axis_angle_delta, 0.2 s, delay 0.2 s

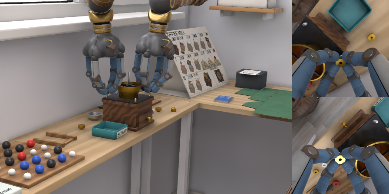R 507 32 125, 8 6 -100, 99 -11 7, 17, tips 0 -18 179, 17 0 178, 0 18 179, -18 0 179. L 622 123 124, -8 -6 -100, 11 99 -7, 16, tips 0 17 178, 17 0 178, -2 -18 179, -19 0 180. Camera 7 1529 461, 32 -92 -23, -94 -33 4

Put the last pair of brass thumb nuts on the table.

right position: 0.0 -1.0 2.1; rotation: -0.09 0.09 0.99 2.3; gripper: 0.2; thumb: 0.0 1.1 -0.6; index: -1.5 0.0 -0.9; middle: 0.0 -1.8 -1.0; ring: 1.7 -0.1 -0.9
left position: 0.3 0.8 2.0; rotation: 0.03 -0.04 1.00 3.8; gripper: 0.1; thumb: 0.0 -1.0 -0.6; index: -1.5 -0.1 -0.8; middle: 0.1 1.7 -1.0; ring: 1.8 0.0 -1.0
